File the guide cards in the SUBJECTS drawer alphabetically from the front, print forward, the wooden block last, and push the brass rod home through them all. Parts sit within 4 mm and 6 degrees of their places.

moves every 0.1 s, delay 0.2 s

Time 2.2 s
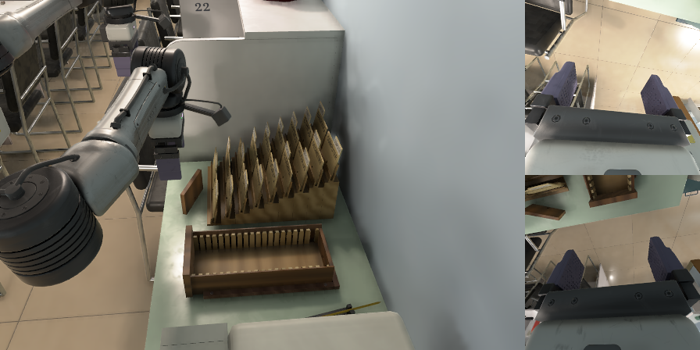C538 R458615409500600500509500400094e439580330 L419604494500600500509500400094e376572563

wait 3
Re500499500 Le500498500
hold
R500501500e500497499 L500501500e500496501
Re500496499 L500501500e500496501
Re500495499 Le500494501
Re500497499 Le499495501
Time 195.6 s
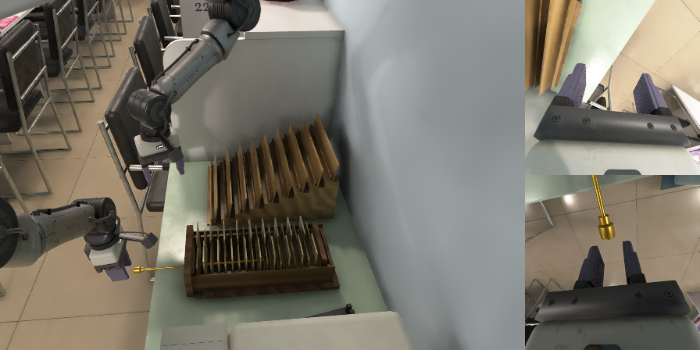C538 R420693405513599501509500400029e404596341 L442658452507600495410504457069e485574510

hold
hold
R503500500
R508500501
R516500502
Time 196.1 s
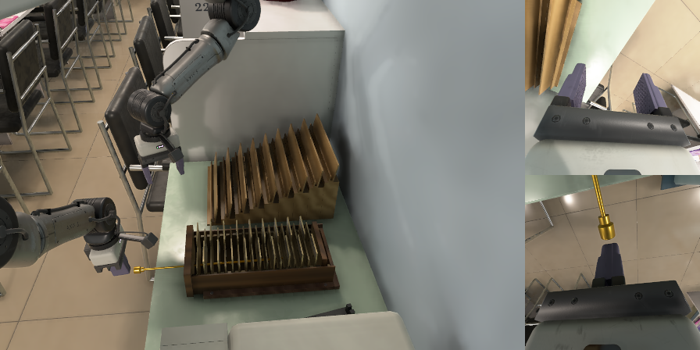C538 R420693405513599501509500400000e404596341 L442658452507600495410504457069e485574510

R524500503
R531500503e520498507
R536499503e522498508
R537499503e521498508
R536499504e520498509
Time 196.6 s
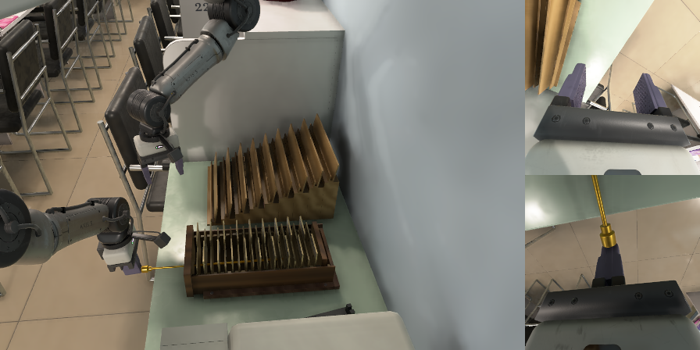C538 R428693406513599501509500400000e409595343 L441658452506600495410504457069e485574510

R532499504
R526500503
R519500501
R514500501
R510499501
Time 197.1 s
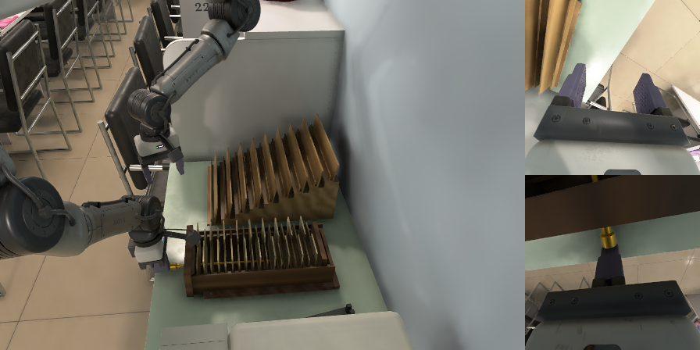C538 R444693407513599501509500400000e418594347 L442658452507600495410504457069e485574510

R508499501
R507500500
hold
R506499501
hold
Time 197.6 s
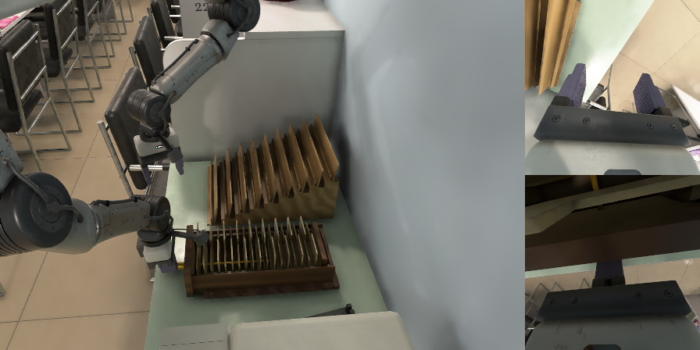C538 R448693407512599501509500400000e420594349 L441658452506600495410504457069e485574510

hold
R500498500
R493497499500500499510
R479494498500500499507
R465489497500500500525e484501482
R464477496e485498475
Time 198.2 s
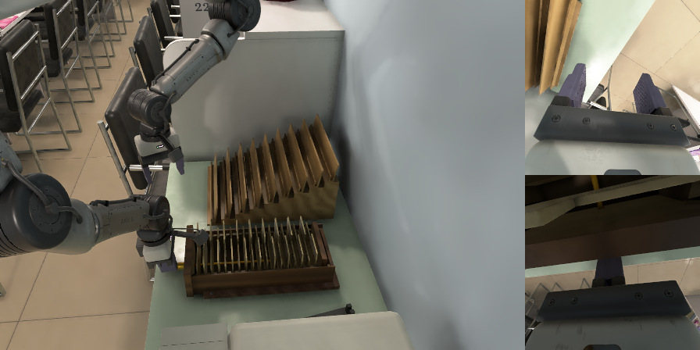C538 R447692407513599501509500400000e419594348 L442658452507600495410504457069e485574510

R473465496500500500540e487495472
R478461497500500500540e489494474
R479463498500500500539e491495479
R485473499
R492483499
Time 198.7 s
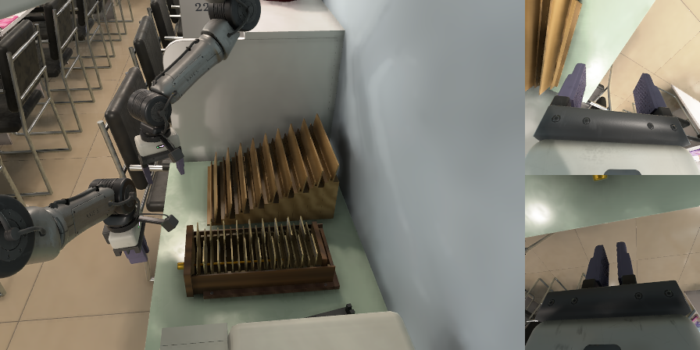C538 R431678406513599501509500400020e412593335 L442658452507600495410504457069e485574510

R497492500
R499498500
hold
hold
hold
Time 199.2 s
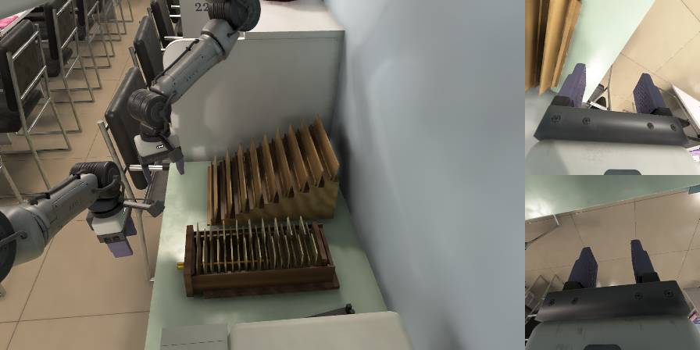C538 R427670406513599501509500400050e409592331 L442658452507600495410504457069e485574510

hold
hold
hold
hold
hold
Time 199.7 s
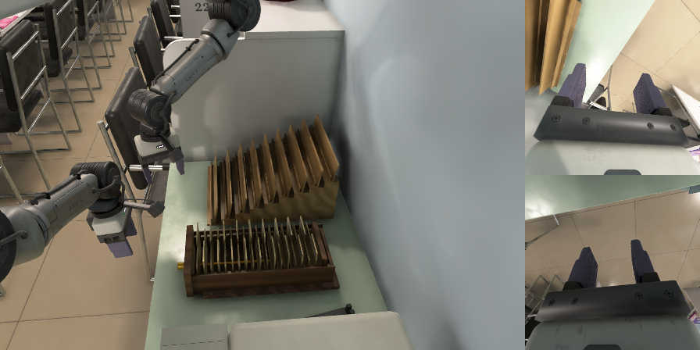C538 R427670406513599501509500400050e409592331 L442658452507600495410504457069e485574510

hold
hold
hold
hold
hold
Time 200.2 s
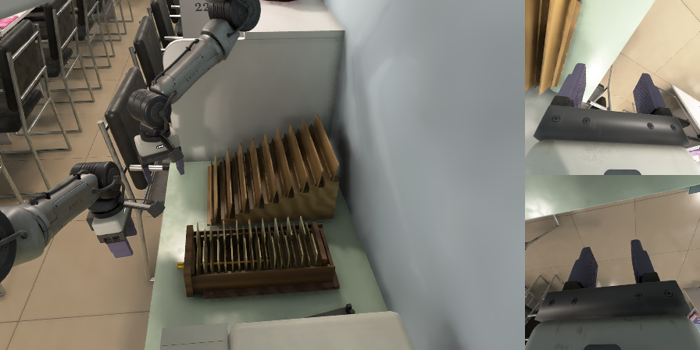C538 R427670406513599501509500400050e409592331 L442658452507600495410504457069e485574510

done
